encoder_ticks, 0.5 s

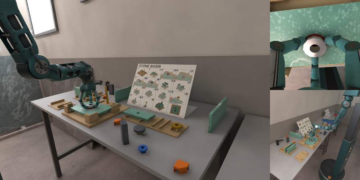R joints -38 9 79 28 -57 133, 375 287 60, 1 0 -100, -24 -97 -1, 51, tips 0 -33 153, 29 17 152, -30 18 153. Torso joints 831. Base. Camera 224 -661 383, 42 87 -26, 89 -45 -7
1612,2155,2943,2362,1399,3564,51,0,-33,153,29,17,152,-30,18,153,831,0,0,2048

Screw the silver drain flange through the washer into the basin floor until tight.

1659,2290,2743,2494,1015,2868,56,0,-36,153,31,19,152,-32,18,153,831,0,0,2048
